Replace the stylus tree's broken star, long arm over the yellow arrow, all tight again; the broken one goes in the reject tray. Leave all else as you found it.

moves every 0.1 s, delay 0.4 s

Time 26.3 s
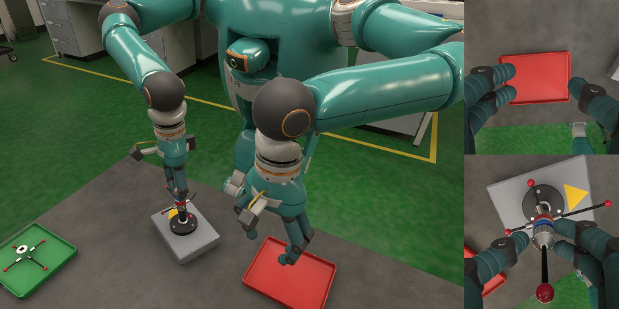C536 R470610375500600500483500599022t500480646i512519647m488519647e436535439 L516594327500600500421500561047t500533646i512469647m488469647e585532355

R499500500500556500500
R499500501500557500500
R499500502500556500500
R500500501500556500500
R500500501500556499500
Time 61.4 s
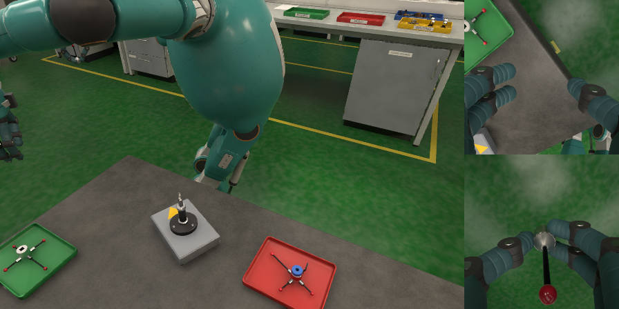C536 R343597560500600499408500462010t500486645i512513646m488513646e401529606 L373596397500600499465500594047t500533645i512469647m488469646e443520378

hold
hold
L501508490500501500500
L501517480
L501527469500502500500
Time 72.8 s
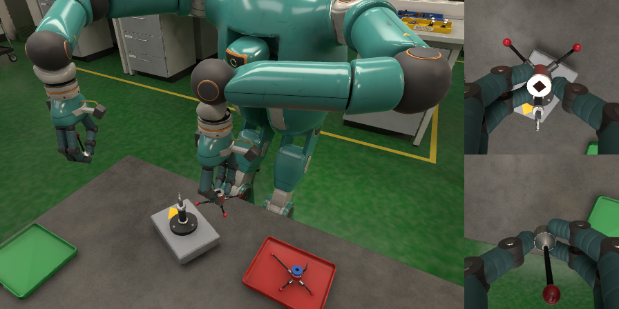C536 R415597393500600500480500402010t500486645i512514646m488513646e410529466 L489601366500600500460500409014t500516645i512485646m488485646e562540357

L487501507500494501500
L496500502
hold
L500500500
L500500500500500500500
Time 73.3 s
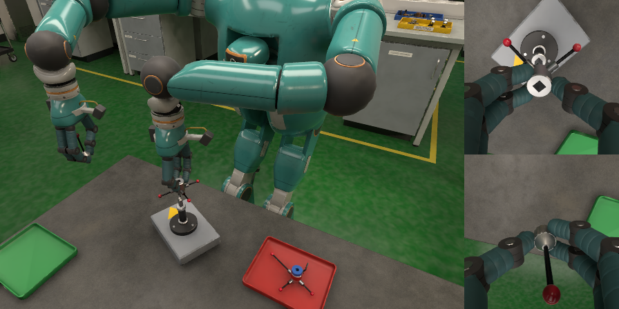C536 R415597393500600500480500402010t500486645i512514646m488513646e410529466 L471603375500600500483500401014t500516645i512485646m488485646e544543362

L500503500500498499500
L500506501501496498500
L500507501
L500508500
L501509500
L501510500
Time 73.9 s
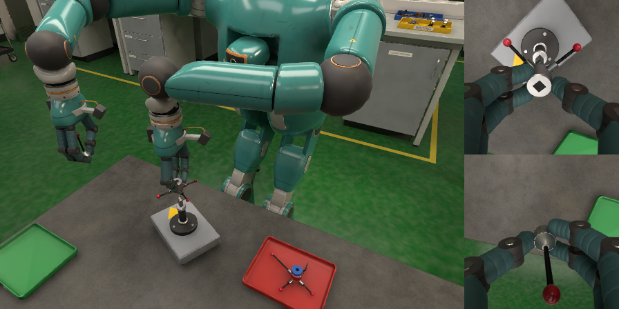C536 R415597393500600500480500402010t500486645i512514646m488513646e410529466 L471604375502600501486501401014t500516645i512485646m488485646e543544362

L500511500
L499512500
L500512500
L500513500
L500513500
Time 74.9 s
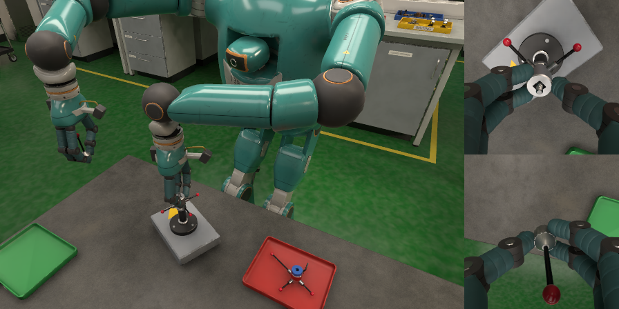C536 R415597393500600500480500402010t500486645i512514646m488513646e410529466 L471616375502600501487501401014t500516645i512485646m488485646e543550363

L500502500t500491497i500507498m500507498
L500501500t500497499i500503499m500502499
Lt500501500i500499500m500499500
L500499500t500502500i500498500m500498500
L500492500t500503500i500497500m500497500
L501482500t500504500i500496500m500495500
L504468498t500510500i500489500m500489500
L511463495
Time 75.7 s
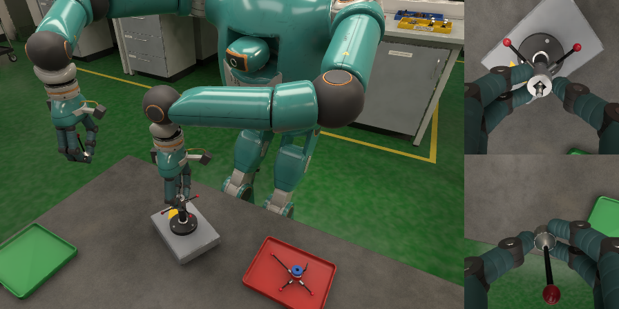C536 R415597393500600500480500402010t500486645i512514646m488513646e410529466 L471616375502600501486501401017t500518645i512484646m488484646e543550363

L526475488i500493500
L541493482500500500500
L548504479i500499500
Rm500491496 L549505478
L549506478500500500500
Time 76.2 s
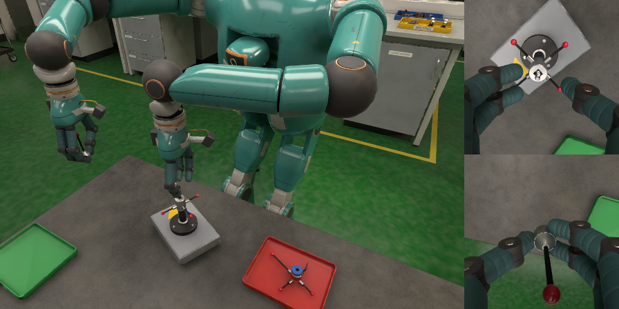C536 R415597393500600500480500402010t500486645i512514646m488513646e410529466 L476602373502600501487501401038t500528645i512473647m488473646e549542360

L548507478
L548507478e548491501
L548506478500500500500
L549506478
L548507478
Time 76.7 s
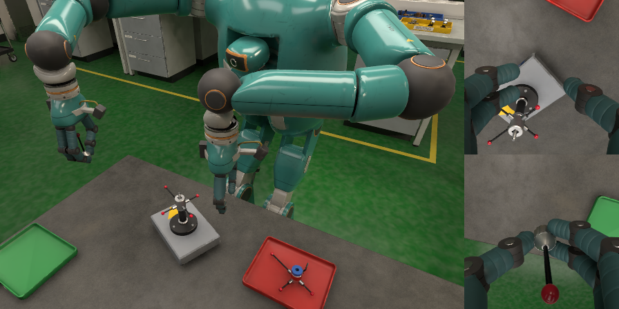C536 R415597393500600500480500402010t500486645i512513646m488513646e410529466 L502605361501600501487501401040t500529645i512472647m488472646e576541356

L547513479
L544520480
L535531484499500500500
L525538488
L514536494
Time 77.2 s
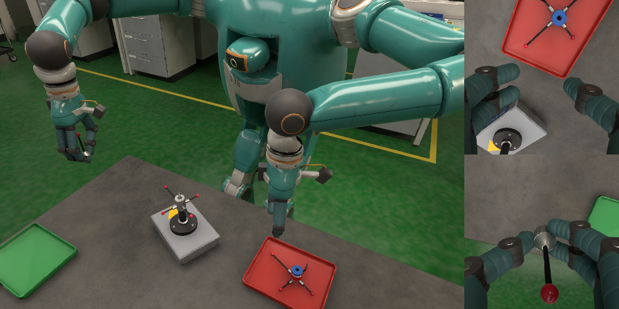C536 R415597393500600500480500402010t500486645i512513646m488513646e409529466 L528609349501600501487501401040t500529645i512472647m488472646e600536360

L505527497
L501515499
hold
hold
hold
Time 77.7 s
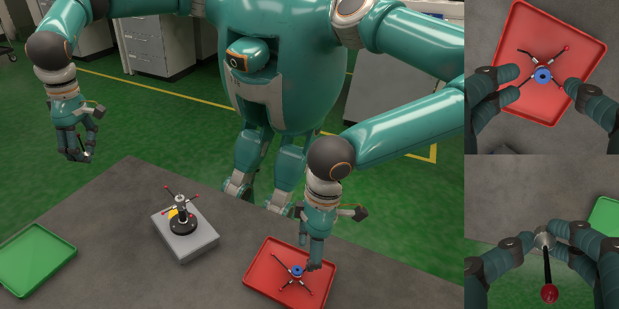C536 R415597393500600500480500402010t500486645i512513646m488513646e409529466 L540626343501600500487500401040t500529645i512472647m488472646e606541363

L494506500t500496500i500503500m500504500
L488512499500500501500t500497500m500502500
L487518499m500502500e487511496
L491520499t500497500i500503500m500502500
L495517500t500492498i500506499m500506499
L499513500t500498500i500502500m500501500
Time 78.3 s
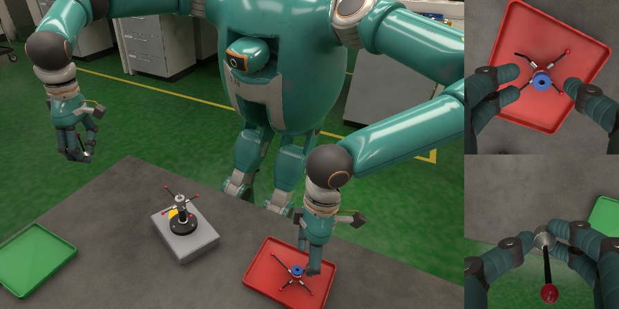C536 R415597393500600500480500402010t500486645i512513646m488513646e409529466 L538629343501600500487500401037t500528645i512473647m488474646e604544362

L500507500t500501500i500499500
Lt500504501
hold
hold
L501499500t500497500i500504500m500503500
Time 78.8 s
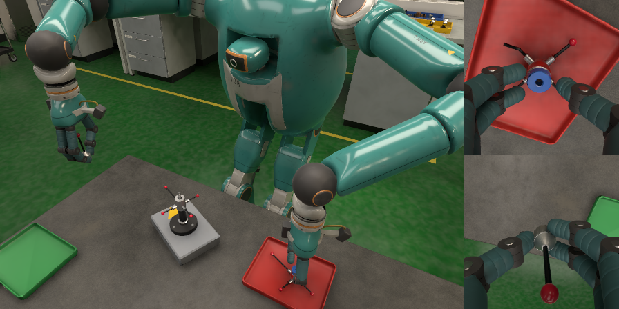C536 R415597393500600500480500402010t500486645i512513646m488513646e409529466 L535638343500600500487500401027t500522644i512478646m488477646e600548361

Lt500496500m500504500
Lt500496500i500505500
Lt500496500i500505500m500504500
L500500499t500496500i500504500m500504500
Lt500496500i500504500m500504500
Lt500496500i500505500m500504500
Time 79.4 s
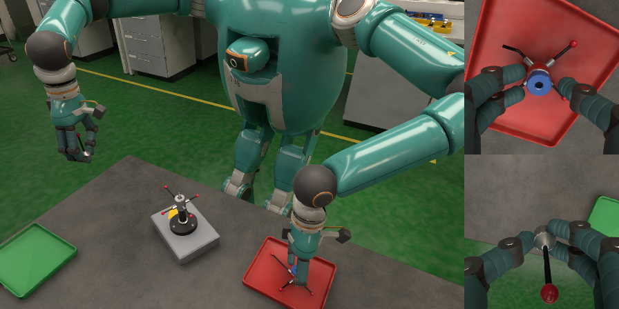C536 R415597393500600500480500402010t500486645i512513646m488513646e409529466 L535638343500600500487500401026t500522645i512479646m488479646e600548361

Lt500496500i500501500m500504500
Lt500501500i500499500m500504500
Lt500499499i500502499m500501500
Lt500495498i500505498m500502499
Li500505499
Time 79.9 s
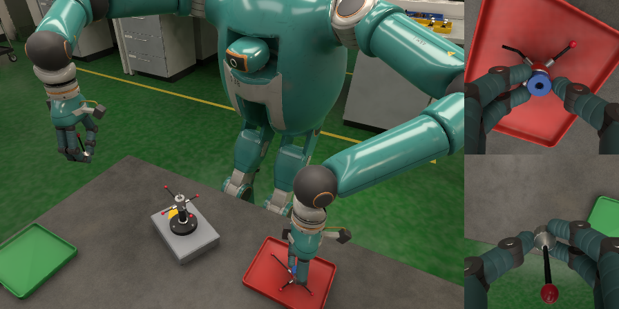C536 R415597393500600500480500402010t500486645i512513646m488513646e409529466 L535638343500600500487500401017t500517645i512484647m488483646e600548361

Lt500495499i500504499
Lm500503499
L500499500t500495499i500505499m500504499
L500494500t500495498
L500486500t500494498
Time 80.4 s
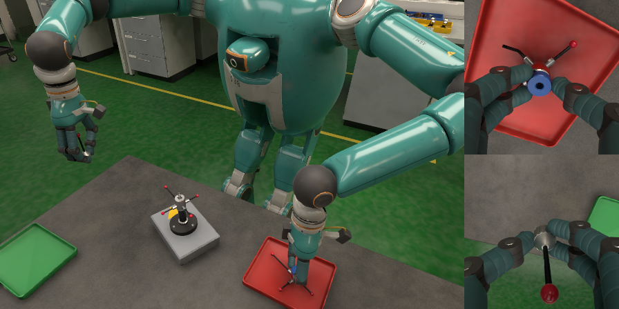C536 R415597393500600500480500402010t500486645i512513646m488513646e409529466 L535638343500600500487500401016t500517645i512484646m488484646e600548361

L500474500m500504499
L500463500i500506498
L497455502m500505498
L491453505
L478460511
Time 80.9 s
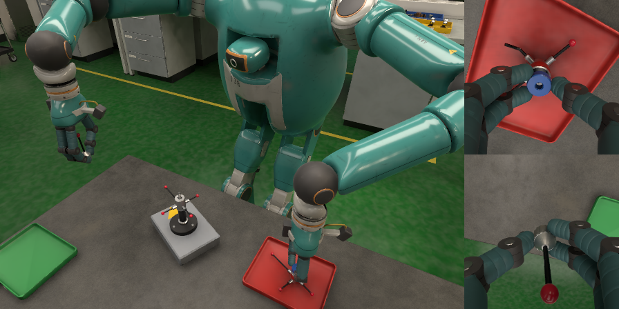C536 R415597393500600500480500402010t500486645i512513646m488513646e409529466 L535634343500600500487500401015t500516645i512484647m488484646e602545361

L466471517
L458481520i500505498m500504499e467501490
L455487522
L454490523
L454493523
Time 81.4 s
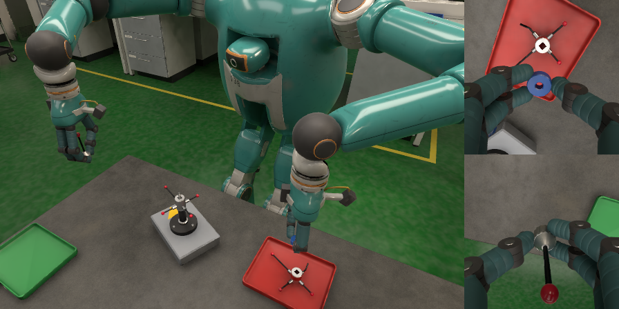C536 R415597393500600500480500402010t500486645i512513646m488513646e409529466 L529611346500600500487499401015t500516645i512485647m488485646e599537360

L454494522
L453497523
L453500523
L453502523
L455503522
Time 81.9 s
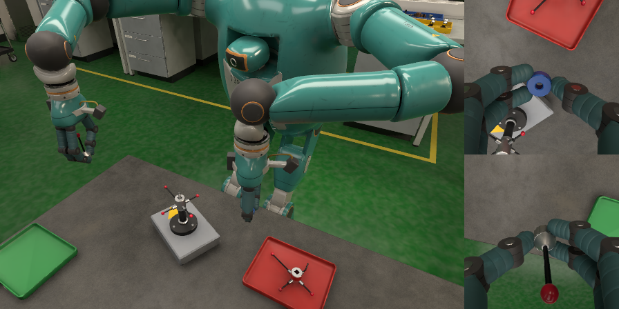C536 R415597393500600500480500402010t500486645i512513646m488513646e410529466 L504605358500600500487500401015t500516645i512485647m488484646e576541356

L457504521
L465503518
L475502513
L488501506
hold
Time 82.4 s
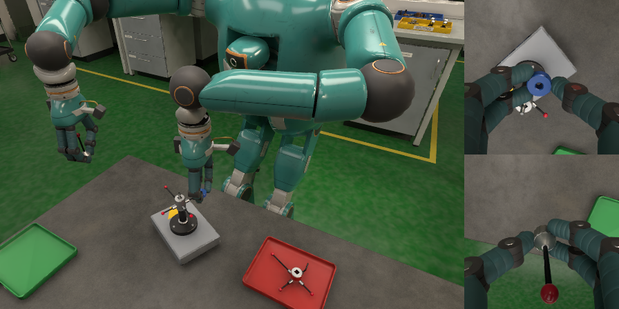C536 R415597393500600500480500402010t500486645i512513646m488513646e410529466 L480606371500600500487500401015t500516645i512485647m488484646e551545360

hold
hold
hold
L500504500
L501507500
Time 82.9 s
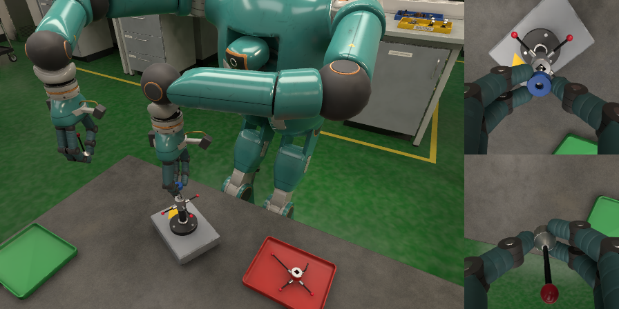C536 R415597393500600500480500402010t500486645i512513646m488513646e410529466 L471606375500600500487500401015t500516645i512485647m488484646e544545362

L501509500
L500508500
L500509500
L500508500
L500508500
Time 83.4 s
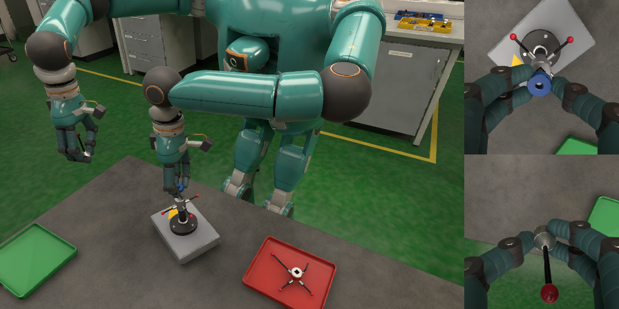C536 R415597393500600500480500402010t500486645i512513646m488513646e410529466 L471609375500600500487500401015t500516645i512485647m488484646e544547362

L500508500
hold
hold
hold
Lt500497499i500502499m500502499
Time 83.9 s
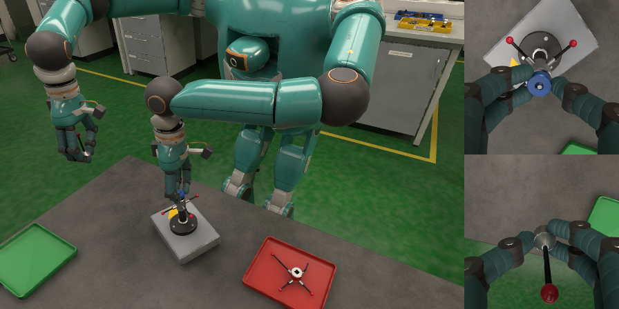C536 R415597393500600500480500402010t500486645i512513646m488513646e410529466 L471613375500600500487500401015t500516645i512485647m488484646e544549363

Lt500501500i500501500m500501500
Lt500502500i500499500m500498500
L500499500t500503500i500497500m500497500
L500492500t500503500i500496500m500495500
L500483499t500507500i500492500m500492500
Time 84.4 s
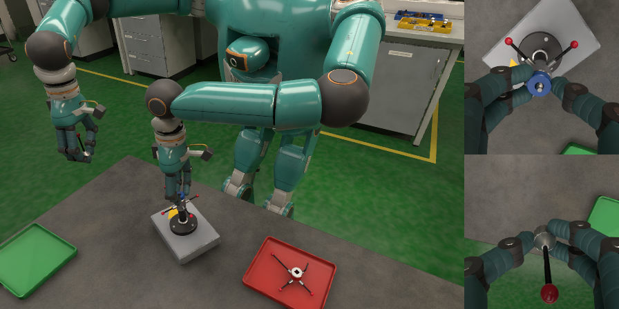C536 R415597393500600500480500402010t500486645i512513646m488513646e410529466 L471614375500600500487500401016t500517645i512484647m488484646e544549363

L505473495t500509500i500490500m500491500e505482495
L511468488
L522476477
R502501499 L531489468t500502500m500498500
R511502497500497500500 L536496463
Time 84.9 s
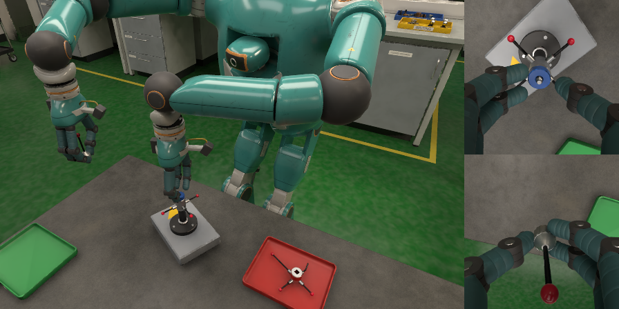C536 R415597393500600500480500402010t500486645i512513646m488513646e410529466 L472607374500600500487500401030t500524646i512477647m488477646e545545362

R524504494500494500500 L536496462
R537506490500490500500 L536497462
R546508487500488500500 L535497462
R550508486500487500500 L535497462
R551508486500487500500 L536498462
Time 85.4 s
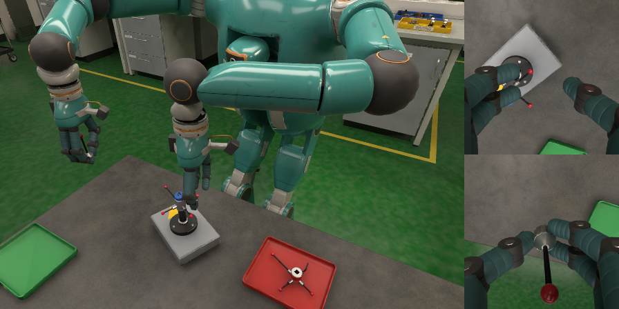C536 R420598391500600500484500401010t500486645i512513646m488513646e411529464 L487600358500600500487500401039t500529646i512472647m488473646e562540357

R551508486500487500500 L535498463
R551509486500487500500i500491496m500492497 L533497465
R550509486500487500500 L527497472
R548508486500487500500 L520499480
R539506489499490500500 L510499490
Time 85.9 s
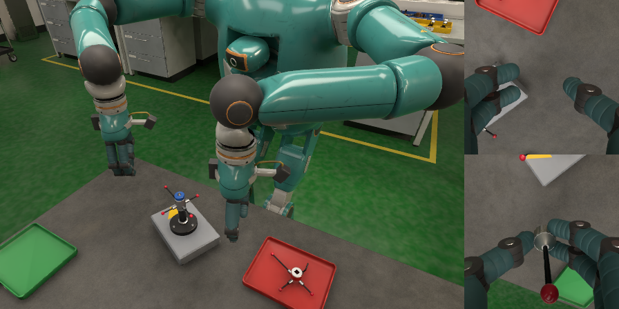C536 R446602383500600500508500400010t500486645i512513646m488513646e420532452 L506598337500600500487500401039t500529646i512472647m488473646e579537356

R528504492499493500500
R514502496 L499500500
hold
hold
hold
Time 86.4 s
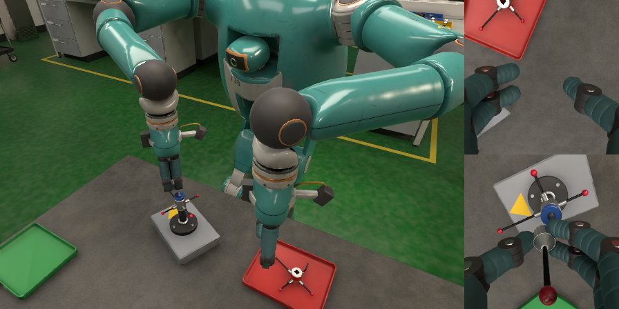C536 R469606377500600500528500404010t500486645i512513646m488513646e433535441 L515597328500600500487500401039t500529646i512472647m488473646e584536356

hold
R500503500
R499506499
R499507499
R500506499
R501506500500499500500
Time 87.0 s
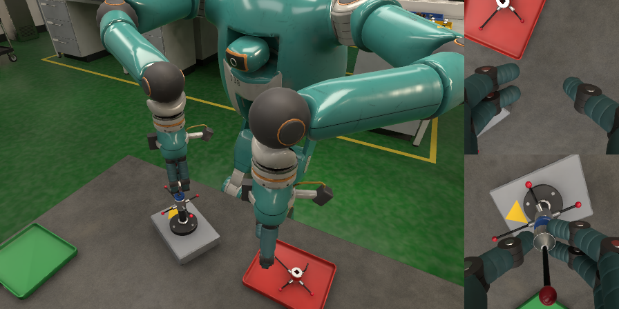C536 R470607376500600500528500404010t500486645i512513646m488513646e434536440 L515598328500600500487500401039t500529646i512472647m488473646e584536356

R500506500i500493497
R500504500
Rt500512495i500492497m500491497
Rt500513494i500490496m500490496
Rt500515494i500489496m500489496
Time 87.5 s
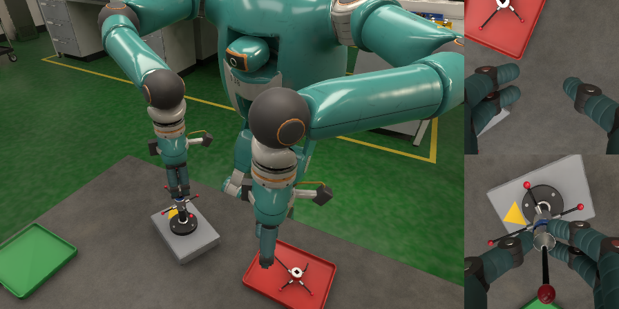C536 R470610376500600500529500404010t500486645i512513645m488513646e435537440 L515597328500600500487500401039t500529646i512472647m488473646e584536356

R500503500500504500500
R501503500500523500500
R501503500500543500500
R501503500501554499500
R501503500500556499500
R501503500500556500500
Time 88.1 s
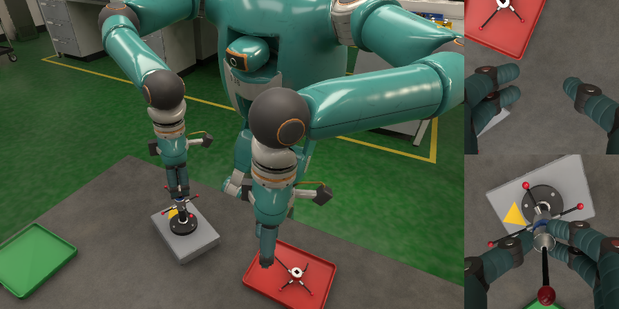C536 R470610376500600499516499401009t500486645i512512645m488513645e435538440 L515598328500600500487500401039t500529646i512472647m488473646e584536356

R501503499500556500500
R501503499500557500500e501499498
R500503499500557499500
R500503499500556499500
R500503499501556500500
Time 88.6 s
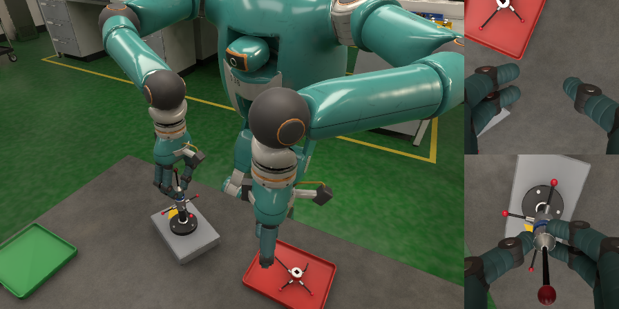C536 R470610376500600500425500434009t500486645i512512645m488513645e435538440 L515598328500600500487500401039t500529646i512472647m488473646e584536356

R500503499501556500500
R499503500500556500500
R499503500500556500500
R499503500500557499500
R499503500500557499500
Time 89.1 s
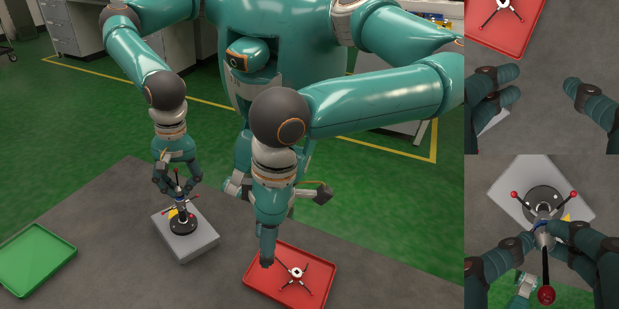C536 R470610375500600500404500530009t500487645i512513645m488513645e436538439 L515597328500600500487500401039t500529646i512472647m488473646e584536356

R499503500500556500500
R499503501501556500500
R499503501501556500500
R499503501500556500500
R499503501500557500500
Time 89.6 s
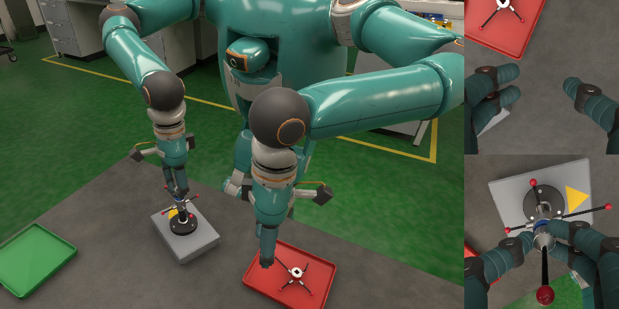C536 R470610375500600499476501597009t500487645i512513645m488513645e435538440 L515597328500600500487500401039t500529646i512472647m488473646e584536356

R500503501500557499500
R500503502500556499500
R500503502500556500500
R500503501501556500500
R501503501501556500500e501498500
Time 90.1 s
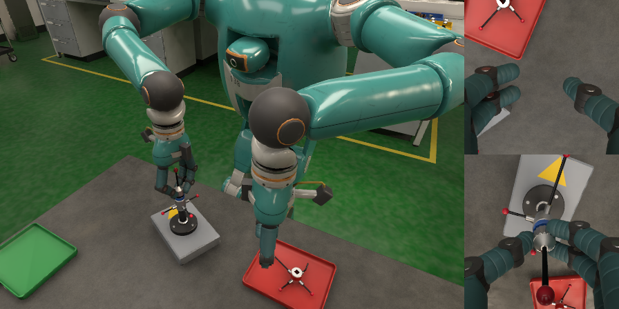C536 R469610375500600500571500570009t500486645i512512645m488513645e435538440 L515597328500600500487500401039t500529646i512472647m488473646e584536356

R501503501500556499500
R501503501500556499500
R501503501500553500500
R501503501501534500500
hold
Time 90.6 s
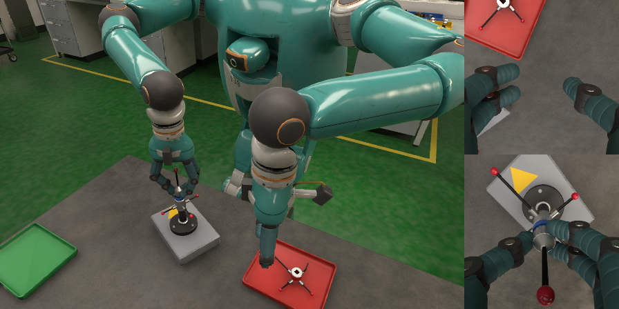C536 R469610376500600500597500476009t500486645i512512645m488512645e434537440 L515597328500600500487500401039t500529646i512472647m488473646e584536356

hold
hold
R500501500t500508497i500495498m500495498
R500500500500495500500t500499500i500499500m500499500
R500500500500476500500t500498500i500501500m500501500
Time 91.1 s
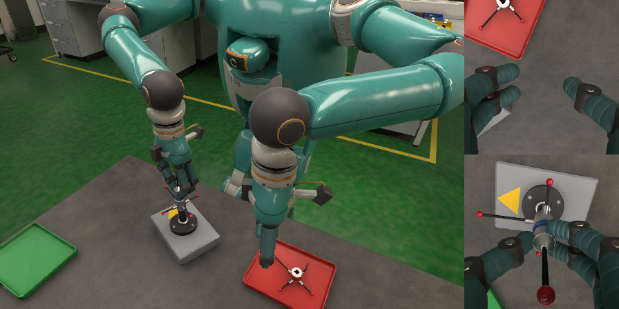C536 R469610376500600500574500433009t500486645i512512645m488512645e434537440 L515597328500600500487500401039t500529646i512472647m488473646e584536356

R500500500500457500500t500497500i500503500m500503500
R500500499500448500500t500497500i500504500m500504500
R500500499500445500500
R500500499500444500500
R500500499500443500500t500499500
R500500499500444500500t500499500i500501500m500501500
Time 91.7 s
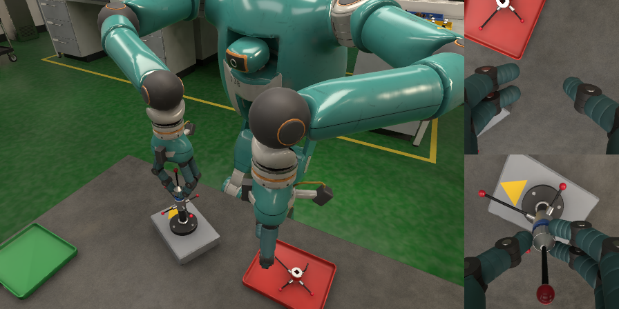C536 R469610376500600500598500479016t500483645i512515646m488515646e435537440 L515597328500600500487500401039t500529646i512472647m488473646e584536356

R501500499500444500500t500499500m500502501
R501501499500444500500t500499500i500502501
R501501500499443500500
R501500500499443500500
R501500500500444500500
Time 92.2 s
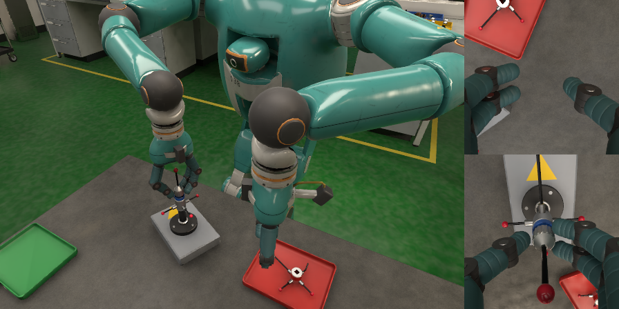C536 R469610375500600500568499574020t500481645i512518646m488518646e435538440 L515597328500600500487500401039t500529646i512472647m488473646e584536356

R501500500500444501500
R501500500500444501500
R501500501500444500500
R501500501500444500500
R501500501500444500500 L500500500
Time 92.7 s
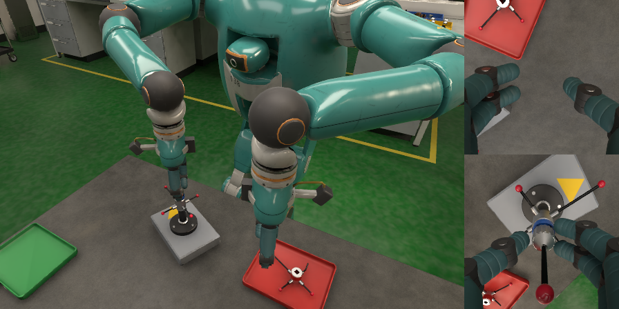C536 R470610375500600500470500595022t500480645i512519647m488519647e435538439 L515597328500600500487500401039t500529646i512472647m488473646e584536356

R500500501500444500500
R500500501500444500500
R500500501500444500500
R500500501500443500500
R499500501500443500500
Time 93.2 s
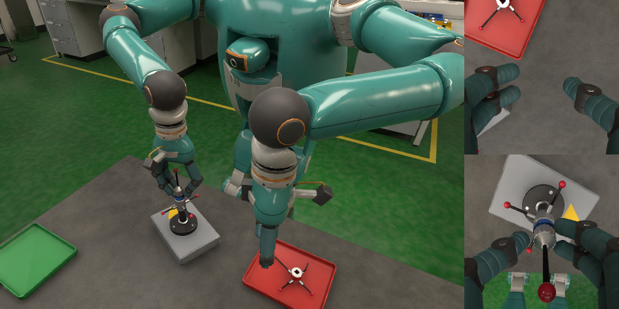C536 R470610376500600500403500523022t500480645i512519647m488519647e435538440 L515597328500600500487500401039t500529646i512472647m488473646e584536356

R499501501500444500500
R499501501500444500500
R499500501500444500500
R499500500500444500500
R499500500500444500500
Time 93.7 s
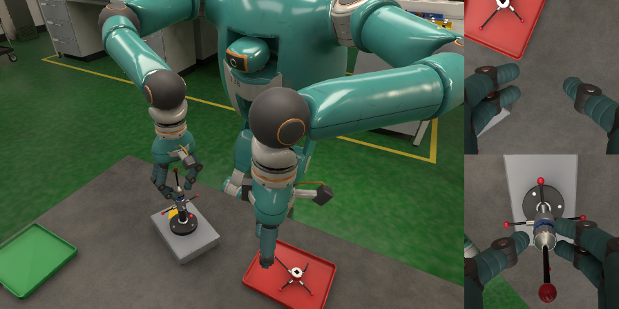C536 R470610376500600500431500427022t500480645i512519647m488519647e435538440 L515597328500600500487500401039t500529646i512472647m488473646e584536356

R499500500500447500500
R499500500500466500500
hold
hold
hold
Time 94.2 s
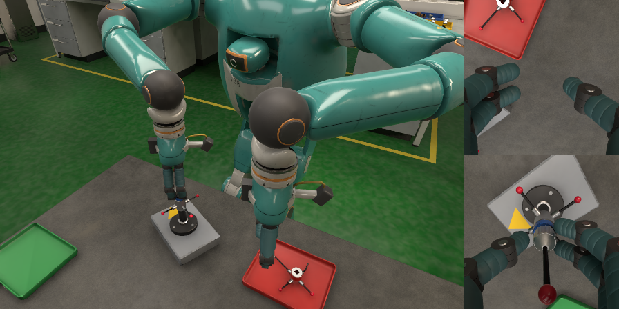C536 R470610376500600500526500403022t500480645i512519647m488519647e434538440 L515597328500600500487500401039t500529646i512472647m488473646e584536356

R501500500500501500500t500505500i500494500m500495500
R501500500500505500500
R501500500500523500500t500505500m500495500
R501500500500543500500t500505500i500494500m500499500
R501500500500553500500t500501500i500499500m500499500
R501500500500556500500t500506498i500495498m500494498
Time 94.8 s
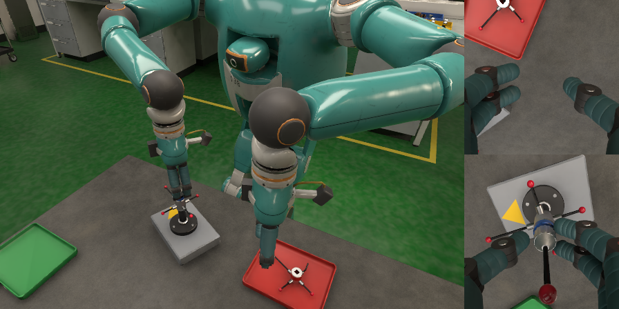C536 R470610376500600500535500406018t500482645i512517647m488517647e434538440 L515597328500600500487500401039t500529646i512472647m488473646e584536356

R501500500500556500500t500512494i500491495m500488495e502497499
R500500500500556500500
R500500499500556500500i500490496
R500500499500557500500t500512495m500489496
R500499500500557500500t500513494i500490496
